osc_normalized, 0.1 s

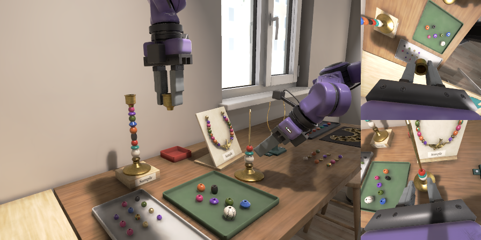R 446 3 98, 70 6 -71, 9 -100 0, 33. L 550 263 268, 0 0 -100, -99 -12 0, 30. Base. Camera 192 621 332, 66 -72 -22, -74 -67 -5

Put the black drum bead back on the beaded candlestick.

[0.017, 0.123, -0.026, 0.001, 0.001, 0.073, 0.31, 0.000, 0.000, 0.000, 0.000, 0.000, 0.000, 1.00, 0.000, 0.000, 0.000]
